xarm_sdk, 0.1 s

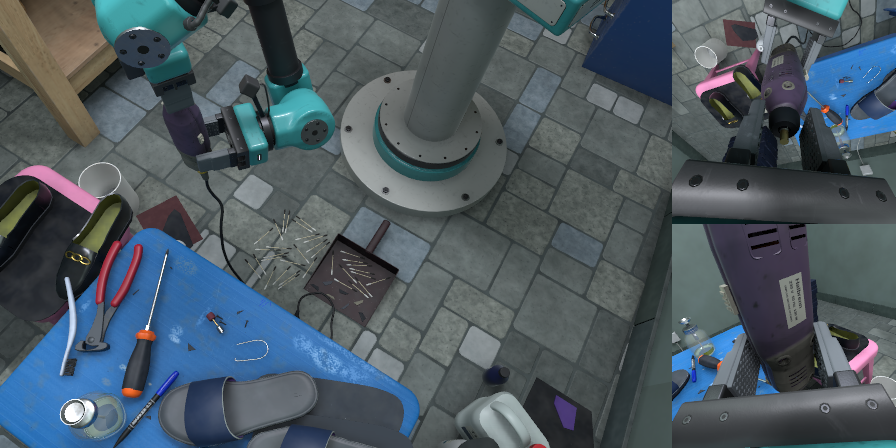R 721 -23 208, 94 -35 6, -35 -94 0, 53. L 731 -27 355, 0 0 -100, 23 97 0, 36. Camera 895 433 917, -32 -27 -91, -74 67 7
right.set_servo_cartesian([721.0, -22.9, 207.9, -1.1, -86.6, 160.7])
right.set_gripper_position(481)
left.set_servo_cartesian([731.1, -27.1, 355.4, -179.9, -0.2, 166.5])
left.set_gripper_position(329)

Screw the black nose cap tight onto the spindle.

right.set_servo_cartesian([721.1, -22.9, 208.9, -2.0, -86.4, 161.6])
right.set_gripper_position(120)
left.set_servo_cartesian([730.9, -27.2, 355.5, -180.2, 0.2, 188.0])
